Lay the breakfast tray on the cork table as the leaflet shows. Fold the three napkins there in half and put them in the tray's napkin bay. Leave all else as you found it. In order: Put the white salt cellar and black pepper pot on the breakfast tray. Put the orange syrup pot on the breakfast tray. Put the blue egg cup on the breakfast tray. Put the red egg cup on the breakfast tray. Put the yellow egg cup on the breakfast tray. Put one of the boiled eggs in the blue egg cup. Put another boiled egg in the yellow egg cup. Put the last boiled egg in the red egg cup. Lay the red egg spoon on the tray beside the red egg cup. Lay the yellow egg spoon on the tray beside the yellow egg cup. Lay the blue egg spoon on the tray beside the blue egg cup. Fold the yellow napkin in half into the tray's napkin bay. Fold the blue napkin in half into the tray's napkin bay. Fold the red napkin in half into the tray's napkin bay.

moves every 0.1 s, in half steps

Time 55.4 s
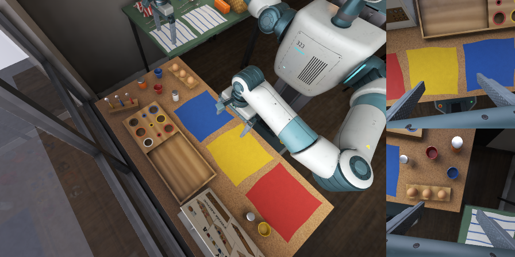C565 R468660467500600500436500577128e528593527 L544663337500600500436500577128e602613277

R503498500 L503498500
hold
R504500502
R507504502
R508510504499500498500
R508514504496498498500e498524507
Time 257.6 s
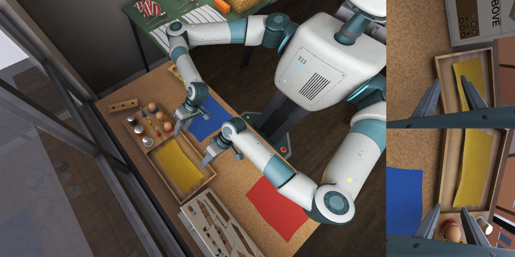C565 R489699344470592476428461443050e487638442 L520699304470592477428462442050e599631259

R540464588515500481500 L540464588515500481500
R534480594515500481500e508474560 L533480596514500482500
R531494600517500482500 L530492598514500482500
R527502601515500483500 L525502599512500483500
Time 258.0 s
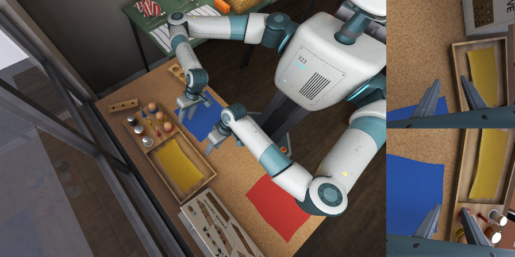C565 R494695359480597484424474440050e488633452 L526695319480597484424475440050e593629264

R525508602513500485500 L524508600513500485500
R524510600512500486500 L524510600512500486500
R524510600512502486500 L522508601512500486500
R524508600512502486500 L522508601512502486500
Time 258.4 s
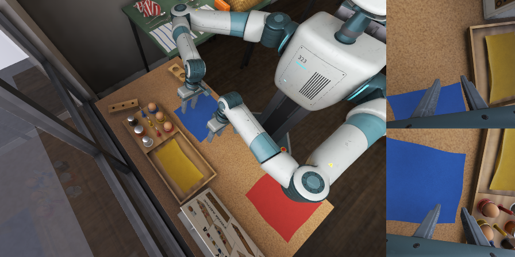C565 R498697376488599491423485439050e492632466 L530697336489599491423485438050e586631273

R524510600513502485500 L521510600512502486500
R522520599512500483500 L523520596513502485500
R522530591512500483500 L522532591513500485500
R517546575509500488500 L519548574
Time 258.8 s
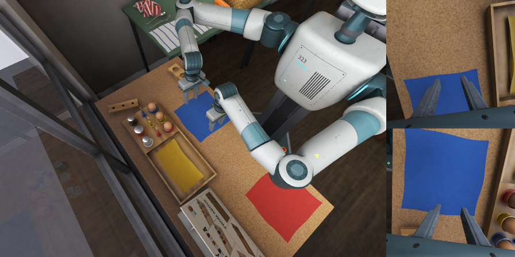C565 R501700392497600497421496438050e497632479 L533700352498600498421497438050e580636282

R514558555 L513558553
R509562531503500498500 L509562531502500499500
R507560515 L505560516
R504550505 L505552506
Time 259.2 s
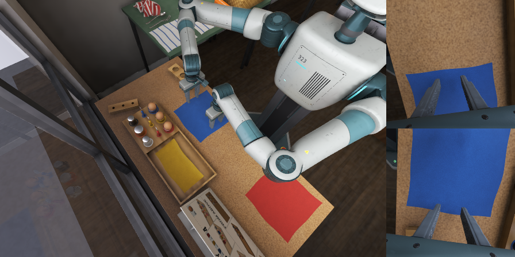C565 R503710399500600500421500438050e500634484 L534710360500600500422500438050e578642287

R502542503 L501540502
R503528500 L503528500
R503518500 L503518500
R503508500
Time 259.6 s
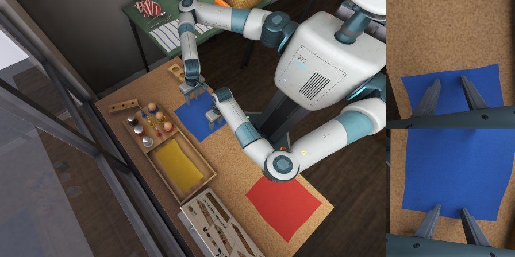C565 R503716400500600500421500438050e500636483 L534716360500600500421500438050e579646287

hold
hold
hold
R500502497e496494495 L502502499
R499504498 L502506499
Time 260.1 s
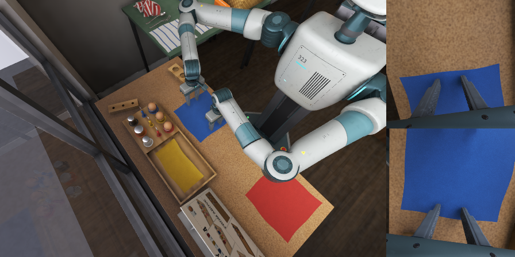C565 R503717400500600500421500438050e500636483 L534717360500600500421500438050e579646287

R499508498 L502510499
R500508500 L503510500
R502508499 L503508500
L503506500
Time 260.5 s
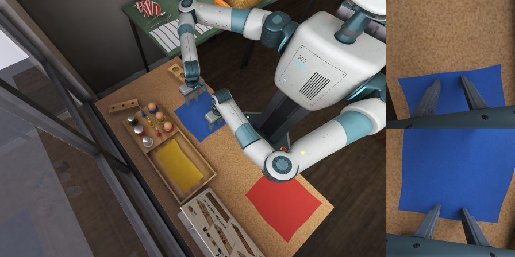C565 R502719400500600500421500438050e500636483 L534718360500600500421500438050e579647287

R503504500
hold
hold
R503504500500500500495 L503504500500500500495
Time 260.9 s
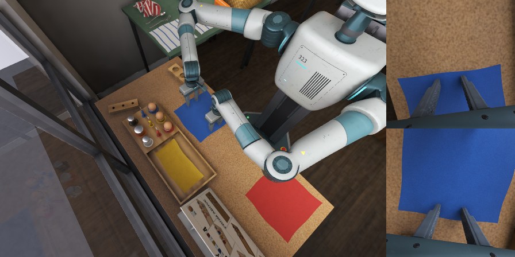C565 R502719400500600500421500438049e500636483 L534718360500600500421500438050e579647288

hold
R502502499500500500495 L503504500500500500495
hold
R502502499500500500495 L502504499500500500495
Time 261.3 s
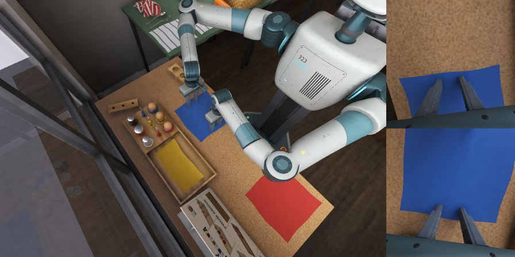C565 R503719400500600500421500438041e500636483 L534718360500600500421500438042e579647288

hold
R503502500500500500495 L503504500500500500495
hold
R503502500500500500495 L503504500500500500495
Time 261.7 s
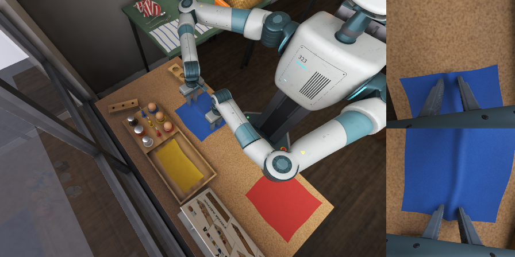C565 R502719400500600500421500438028e500636483 L534718360500600500421500438029e579647288

hold
R503502500500500500495 L502504499500500500495
hold
R503502500500500500495 L503504500501500502495
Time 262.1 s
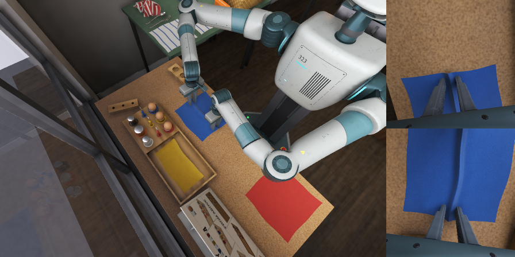C565 R502719400500600500421500438020e500636483 L534718360500600500421500438021e579647288

hold
R503502500500500500495 L503504500501500502495
hold
R503502500500500500495 L502504499500500500495
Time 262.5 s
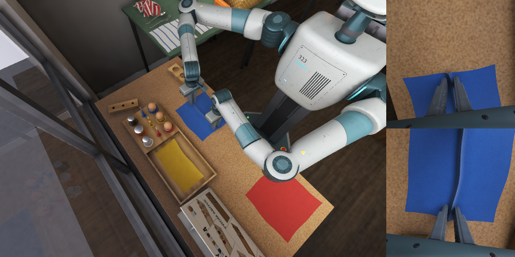C565 R503719400500600500421500438011e500636483 L534718360500600500421500438012e579647288

hold
R502502499500500500497 L502504499500500500497
hold
R502502499500500500497 L503504498500500500497
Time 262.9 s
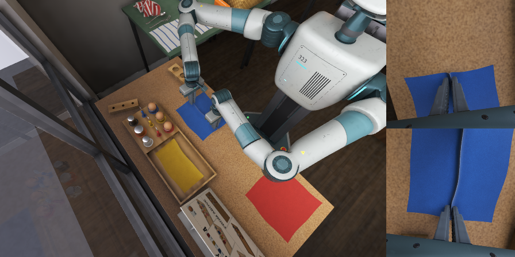C565 R503719400500600500421500438002e500636483 L534718360500600500421500438003e579647288

hold
L504504499500500500497
hold
hold
hold
hold
L503504500500500500505
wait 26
R503500500 L504500499
R503494500 L504496499
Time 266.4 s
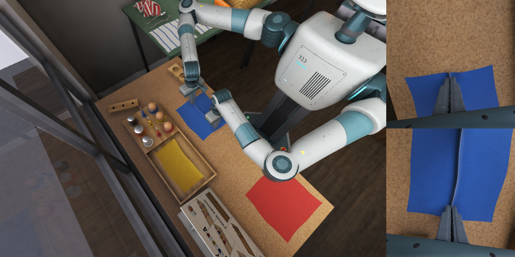C565 R503719400500600500421500438002e500636483 L534718360500600500421500438002e579647288

R503484500 L504486499
R503472500 L503474500
R503458500 L503458500
R503448500 L503448500
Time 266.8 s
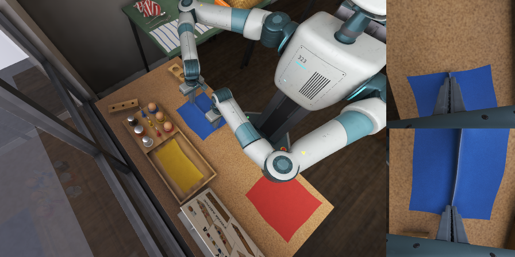C565 R502715400500600500421500438002e500635483 L534715360500600500421500438002e579645287

R503442500 L502442499
R503438500 L502438499
R503436500 L503438500
R503436500500500500500 L503434500
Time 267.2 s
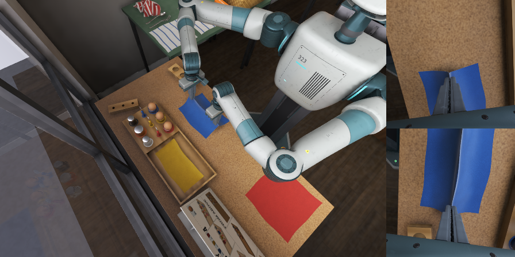C565 R503705400500600500421500438002e500632484 L534705360500600500421500438002e578639287

R503436500 L504436499
R504434499 L503434498
R504434499 L503436498502498499500
R504434499 L502436499
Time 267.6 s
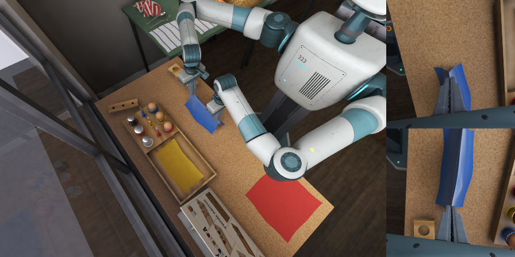C565 R503695400500600500421500438002e500629484 L534695360500600500421500438002e577633286

R503438500 L503438500
R502440499 L503442500
R503448500 L503448500
R503458500 L503458500
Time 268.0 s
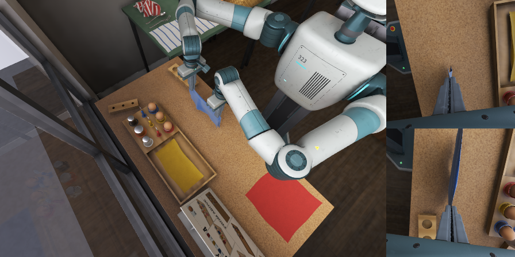C565 R503685400500600500421500438002e500626484 L534685360500600501422501438002e577627286

R503470500 L502468499
R503480500 L504480499
hold
R502492499 L504494499
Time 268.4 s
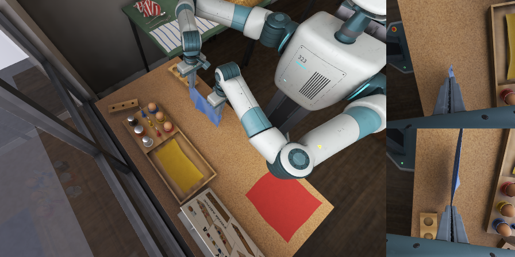C565 R503681400500600500421500438002e500625483 L534681360500600501422501438002e577625286

hold
hold
R503498500
hold
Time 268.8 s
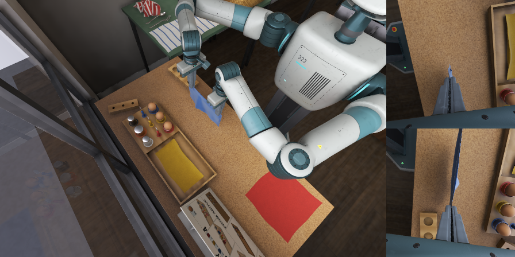C565 R502681400500600500421500438002e499625483 L534681360500600501422501438002e577624286

hold
R503498498 L503498498
R504498495498500501500 L502498493498500501500
R505498486 L505498486
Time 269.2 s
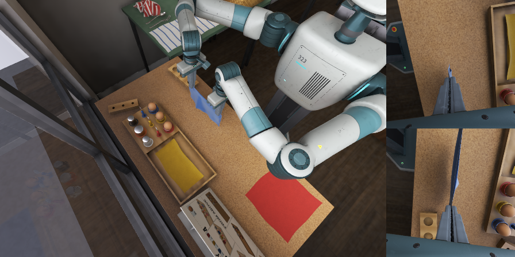C565 R503681399500600500421500438002e499625483 L534681359500600501422501438002e577624286

R505496481 L504498479
R507496472500500503500e485496474 L507496472497500502500
R508496464498500504500e482496466 L508496464
R508496454496498505500e480496460 L509496456495500504500
